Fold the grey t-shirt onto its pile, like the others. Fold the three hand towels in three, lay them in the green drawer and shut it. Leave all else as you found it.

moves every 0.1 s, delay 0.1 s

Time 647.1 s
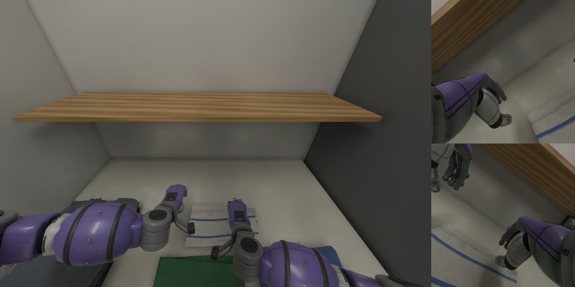C534 R515638325500588547500453588025t515527624i521567625m504567625r487568622e587596255 L467626333500592538499538408035t515478624i521428626m504428625r487427622e398568272 E500534

hold
L501501499
hold
R499500500
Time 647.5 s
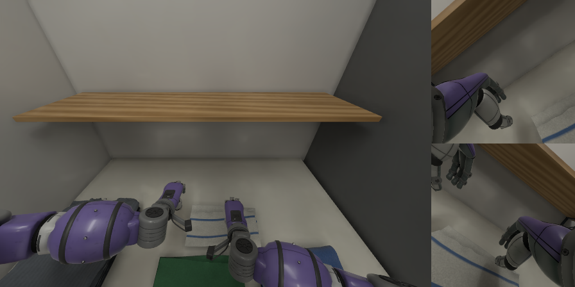C534 R514638326501588548501452588026t514527624i521568625m504568625r487568622e584598256 L466625334500592539499539408039t515480625i521426626m504425625r487425622e397566271 E500534

hold
R499500500 L500501501
hold
hold
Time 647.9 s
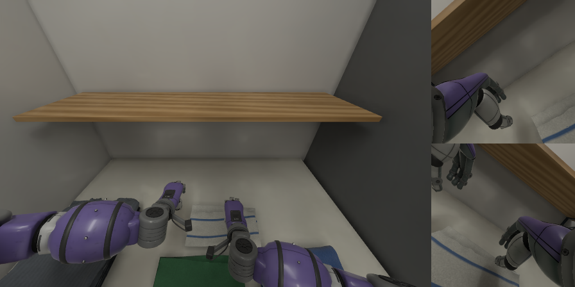C534 R513638326501588548501452588026t514527624i521568625m504568625r487568622e584598256 L466625334500592539500539408039t515480625i521426626m504425625r487425622e397566271 E500534

hold
B498499500
B492497500
B483494500
B472491500
B461487500
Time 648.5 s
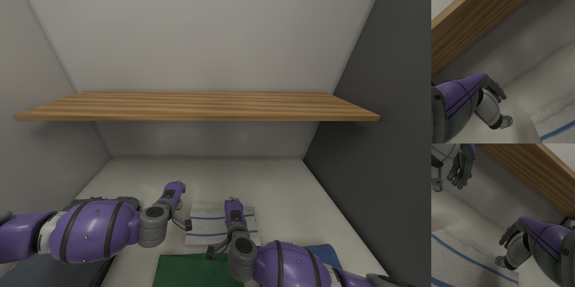C534 R513638326501588548501452588026t514527624i521568625m504568625r487568622e584598255 L466626334500592539500539408039t515480625i521426626m504425625r487425622e397566270 E500534

B452484499
B444481499
B438479499
R500500499 B434477500
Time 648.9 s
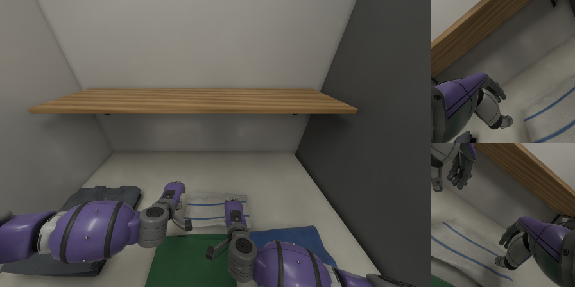C534 R513638326501588548501452588026t514527624i521568625m504568625r487568622e584598255 L466626334500592539500539408039t515480625i521426626m504425625r487425622e397566271 E500534

L500499498 B432477500
B434478499
B436478499
B438479499
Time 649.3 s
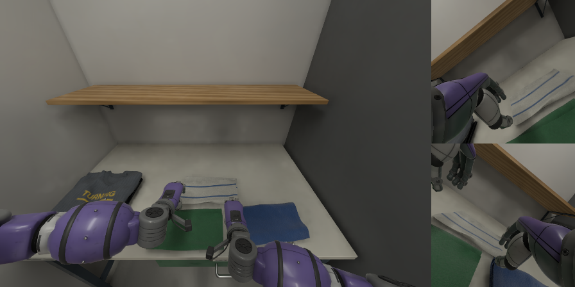C534 R513638326501588548501452588026t514527624i521568625m504568625r487568622e584598256 L466625334500592540500540408039t515480625i521426626m504425625r487425622e397566272 E500534

B443480500
B450483500
B459486500
B468490499
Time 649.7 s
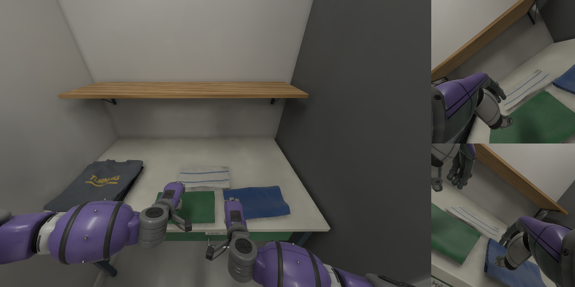C534 R513638327501588548501452588026t514527624i521568625m504568625r487568622e584598257 L466625334500592540500540408039t515480625i521426626m504425625r487425622e396566272 E500534

B478493499
B489496500
hold
hold
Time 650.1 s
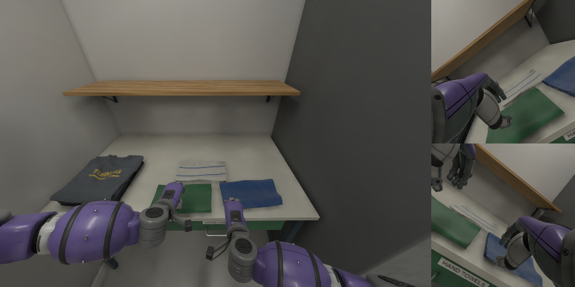C534 R513638327501588548501452588026t514527624i521568625m504568625r487568622e584598257 L466625334500592540500540408039t515480625i521426626m504425625r487425622e397566272 E500534

hold
hold
hold
hold
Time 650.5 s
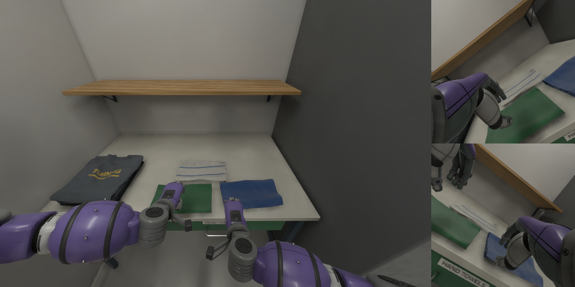C534 R513638326501588548501452588026t514527624i521568625m504568625r487568622e584598256 L466625334500592539500539408039t515480625i521426626m504425625r487425622e397566271 E500534

hold
hold
E491503
E470508
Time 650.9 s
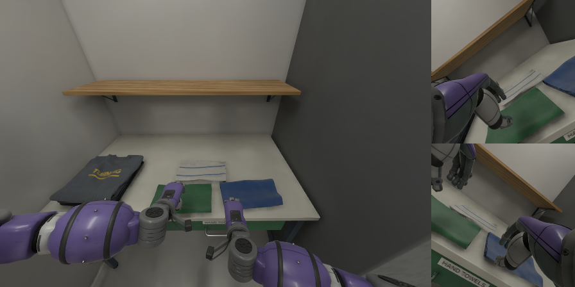C534 R513638326501588548501452588026t514527624i521568625m504568625r487568622e584598256 L466625334500592539500539408039t515480625i521426626m504425625r487425622e397566271 E500534

E439516
E406524
E376531
E354536
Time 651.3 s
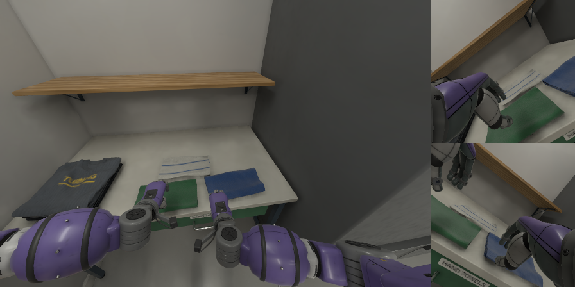C537 R493637327492588547484452586026t514527624i521568625m504568625r487568622e576596272 L445624326493592539517539410039t515480625i521426626m504425625r487425622e390565251 E489537

E342540
E338541
E347539
E364534
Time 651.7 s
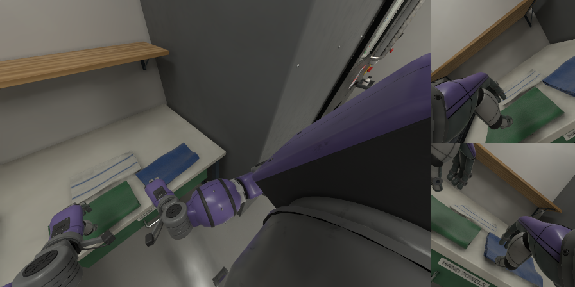C546 R435633306466588533437452561026t514527624i521568625m504568625r487568622e535593309 L397620277472592527567539437039t515480625i521426626m504425625r487425622e395561183 E453546

E391527
E424519
hold
hold
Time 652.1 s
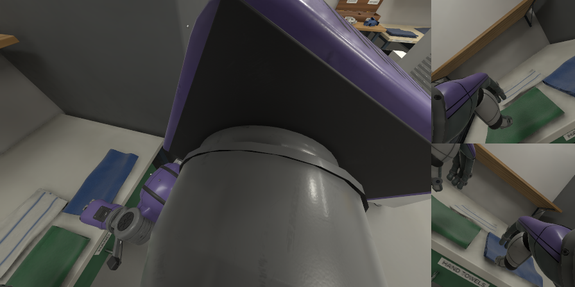C553 R405630266454588513415452522026t514527624i521568625m504568625r487568622e490590317 L386617222462592510589539477039t515480625i521426626m504425625r487425622e430558140 E424553

hold
hold
hold
hold
hold
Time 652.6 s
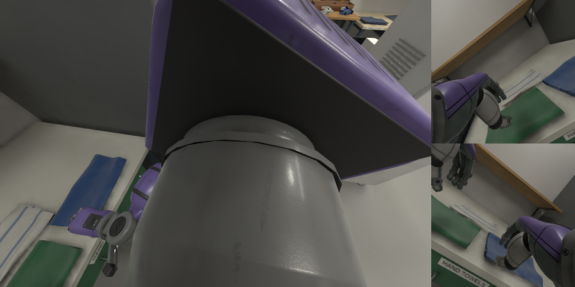C554 R403630260453588509414452517026t514527624i521568625m504568625r487568622e485589317 L386617215461592507590539483039t515480625i521426626m504425625r487425622e436558136 E420554

E505500
E523499
E552498
E585497
E616496
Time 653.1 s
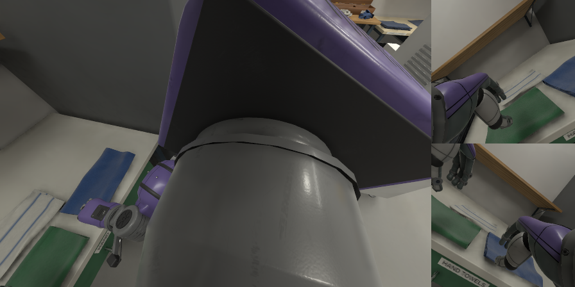C554 R407630271454588515416452526026t514527624i521568625m504568625r487568622e495590318 L385617228462592512588539473039t515480625i521426626m504425625r487425622e425558143 E427554

E640495
E656494
E661494
E655494
